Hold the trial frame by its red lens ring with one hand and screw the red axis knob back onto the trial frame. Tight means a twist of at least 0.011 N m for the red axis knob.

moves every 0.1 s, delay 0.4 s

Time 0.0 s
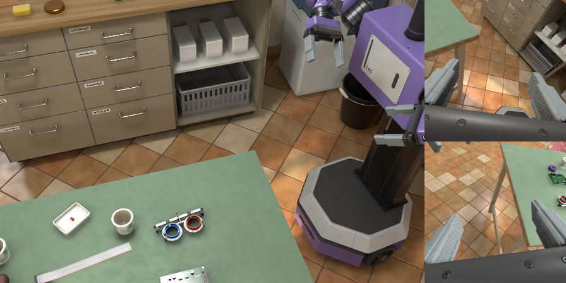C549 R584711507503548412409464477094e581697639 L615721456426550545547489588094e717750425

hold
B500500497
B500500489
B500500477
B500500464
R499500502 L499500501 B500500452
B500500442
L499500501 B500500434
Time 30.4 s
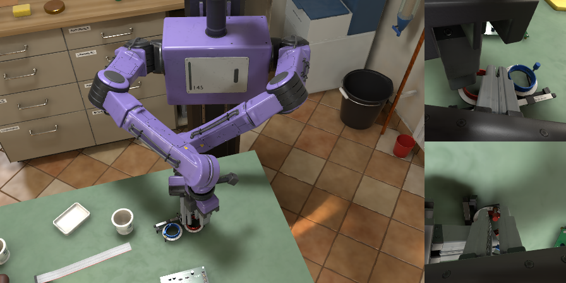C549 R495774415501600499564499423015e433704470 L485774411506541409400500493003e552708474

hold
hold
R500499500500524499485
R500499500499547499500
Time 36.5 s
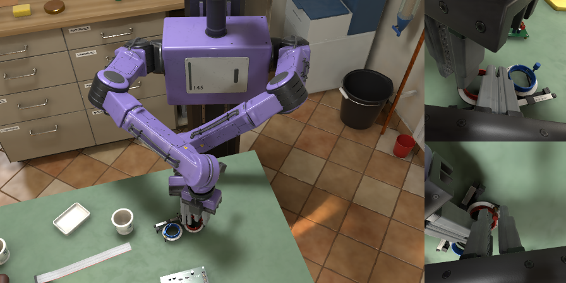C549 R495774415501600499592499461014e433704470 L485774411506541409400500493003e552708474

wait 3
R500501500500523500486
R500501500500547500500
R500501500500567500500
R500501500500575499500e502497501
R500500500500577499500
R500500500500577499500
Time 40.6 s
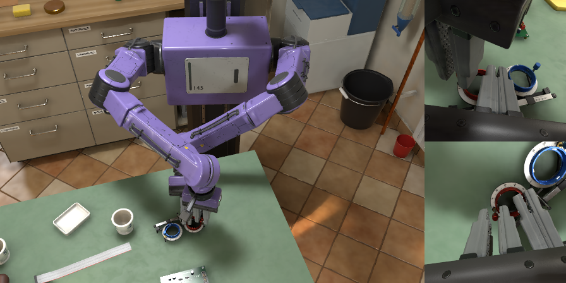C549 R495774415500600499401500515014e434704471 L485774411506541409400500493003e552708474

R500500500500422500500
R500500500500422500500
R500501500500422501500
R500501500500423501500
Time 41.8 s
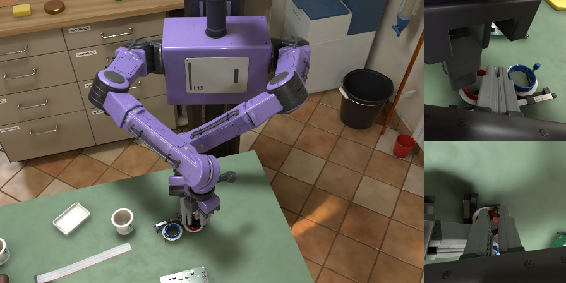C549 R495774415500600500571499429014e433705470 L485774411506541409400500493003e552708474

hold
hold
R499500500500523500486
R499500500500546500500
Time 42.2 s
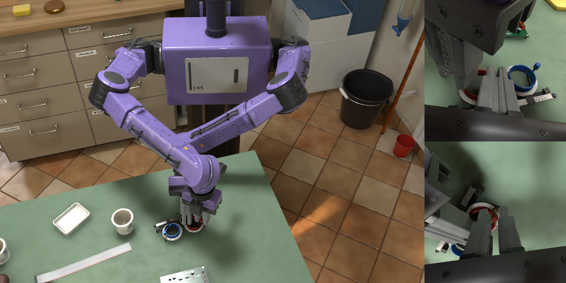C549 R496774415501600500592499461014e433705470 L485774411506541409400500493003e552708474

R499500500500567500500e501497501
R499500500500575499500
R499500500500577499500
R500500500500577499500
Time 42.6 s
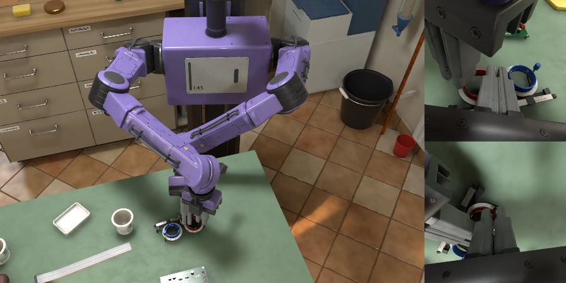C549 R495775415501600500588499453007e433705470 L485774411506541409400500493003e552708474

R500500500500578500500
R500500500500578500500
R500500500500578500500
R500500500499578500500
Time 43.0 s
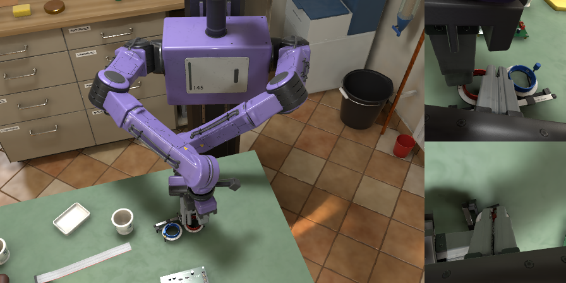C549 R495775415501600500529500404007e433704470 L485774411506541409400499494003e552708474

R499500500499578500500
R499500500500578500500
R500500500500578499500e501497501
R500500500500578499500
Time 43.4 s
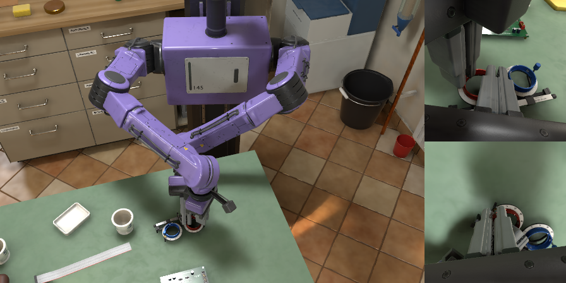C549 R495775415501600500448501414007e434704470 L485774411506541409400499493003e552708474

R500500501500577500500
R500500501500577500500
R500500501500578500500
R500500500500578500500
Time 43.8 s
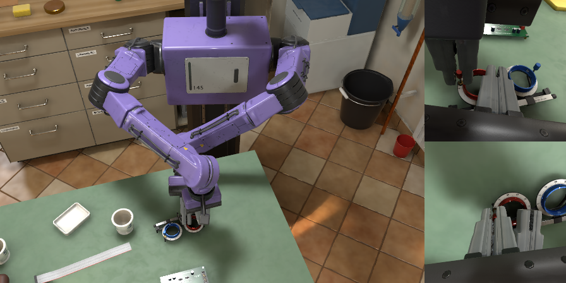C549 R495775415501600500402501481007e433704470 L485774411506541409400499493003e552708474

R500500500500578500500
R500500500500574499500
R500500500500555500500
hold
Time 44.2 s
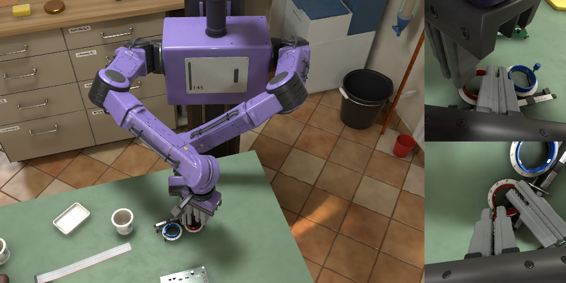C549 R495775415501600500420501560007e434704471 L485774411506541409400499493003e552708474

R500499500500513500500
hold
hold
hold
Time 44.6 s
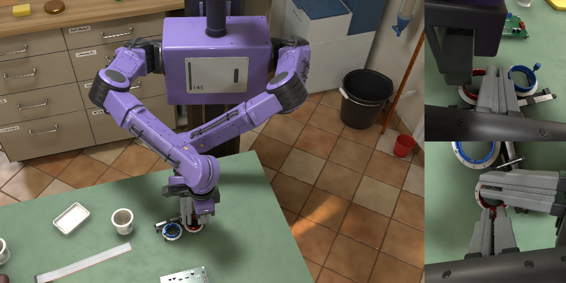C549 R495775415501600500481500598007e434704471 L485774411506541409400499493003e552708474

R500500500500477500510
R500500500500454500507
R500500500500433501500
R500500500500425501500
R500500500500423501500
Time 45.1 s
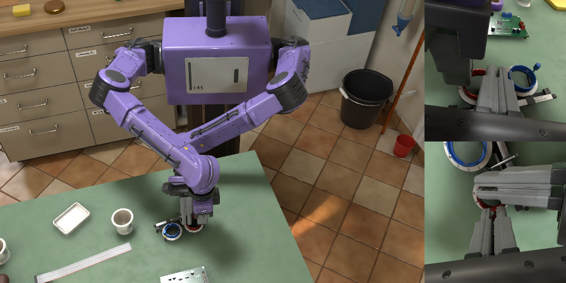C549 R495775415501600500487500599007e434704471 L485774411506541409400500493003e552708474

R500500500500422501500
R500500500500422501500
R500500500500422501500
R500500500500422501500
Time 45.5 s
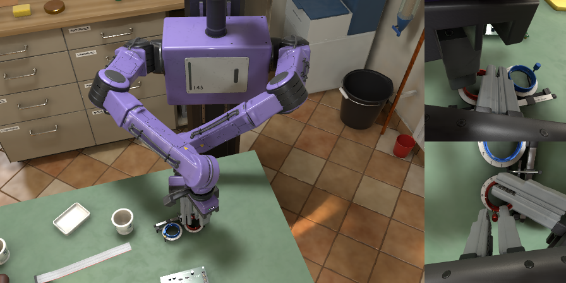C549 R495775415501600500436501577014e434704471 L485774411506541409400500493003e552708474

R500500500501422501500
R500500500501422501500
R500500500501422501500
R500500500500422500500
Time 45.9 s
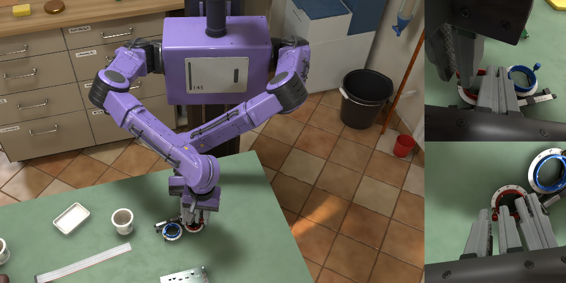C549 R495774415500600500400500504014e434704471 L485774411506541409400500493003e552708474

R500500500500422500500
R500500500500423500500
R500500500500422501500
R500500500501422501500
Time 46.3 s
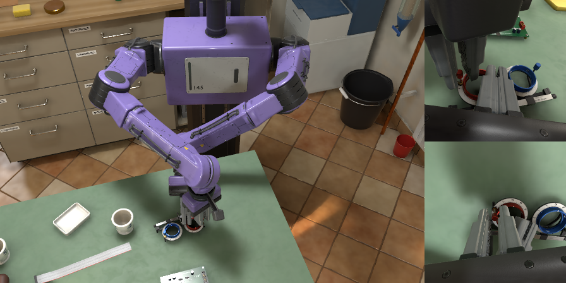C549 R495774415500600500430500428014e434704470 L485774411506541409400500493003e552708474

R500499500501422501500
R500499500501422501500
R501500500500426501500
R500500500500446500500
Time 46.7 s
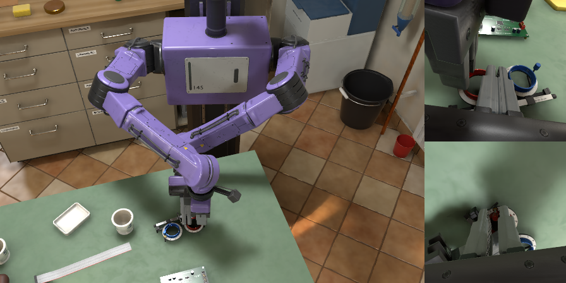C549 R495774415501600499506499400014e433705470 L485774411506541409400500493003e552708474

R500500500500468500500
R500500500
hold
hold
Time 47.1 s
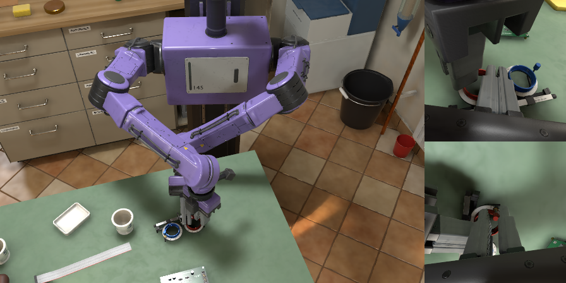C549 R495774415500600500578500437014e433705470 L485774411506541409400500493003e552708474

hold
R500500500500524500486
R500500500500547500500
R500500500500567500500e502497501
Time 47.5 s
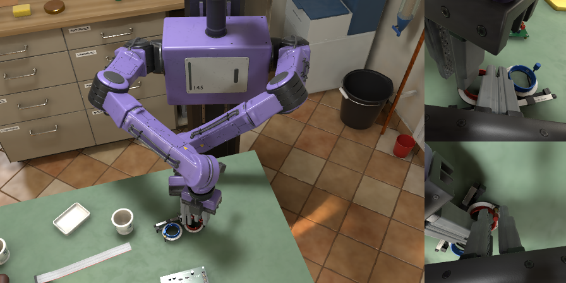C549 R495774415501600500592499461014e433705470 L485774411506541409400500493003e552708474

R500500500500574499500
R500500500500577499500
R500500500499577499500
R500500500500578500500
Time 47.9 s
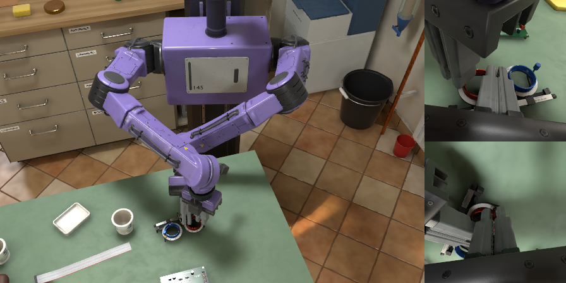C549 R495774415501600500584499446007e433705470 L485774411506541409400499493003e552708474

R500500500500578500500
R500500500500578500500
R500500500499578500500
R500500500499578500500
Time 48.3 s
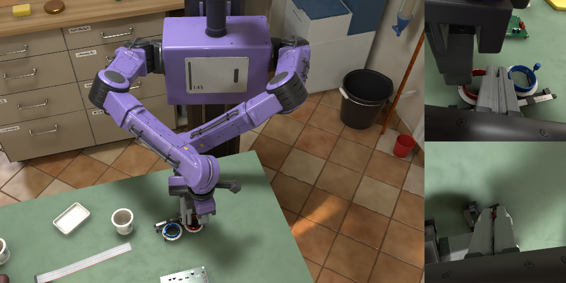C549 R495774415501600500519500402007e434704470 L485774411506541409400500493003e552708474

R500500500499578499500
R500500500500578499500e501497501
R500500500500578499500
R500500500500577499500
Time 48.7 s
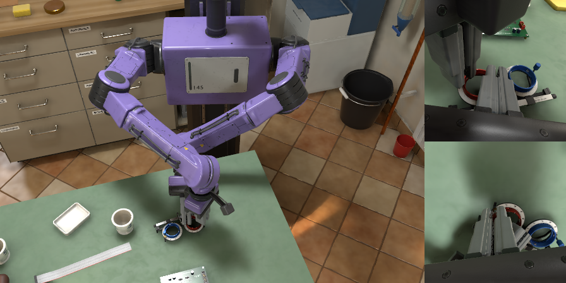C549 R495774415501600500440500420007e434704470 L485774411506541409400499493003e552708474

R500500500500577500500
R500500500500578500500
R500500500500578500500
R500500500500578499500
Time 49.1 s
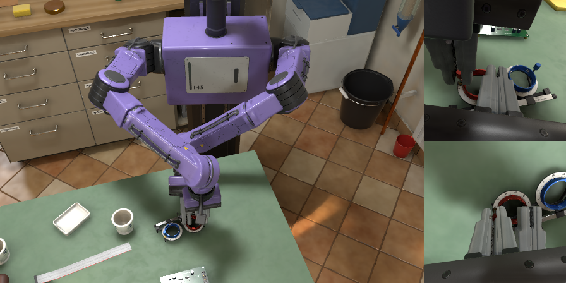C549 R495774415501600500400501491007e434704471 L485774411506541409400500493003e552708474

R500500500500574499500
R500500500500555499500
R500500500500532500500
hold
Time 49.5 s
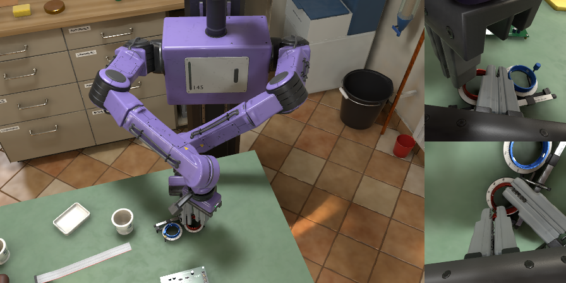C549 R495774415500600500426500568007e434704471 L485774411506541409400500493003e552708474

hold
hold
hold
R500500500500477500510
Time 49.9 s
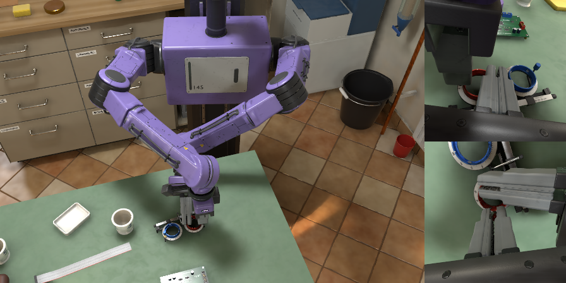C549 R495774415501600500483500599007e434704471 L485774411506541409400500493003e552708474

R500500500500454501507
R500500500500433501500
R500500500500425501500
R500500500500423500500
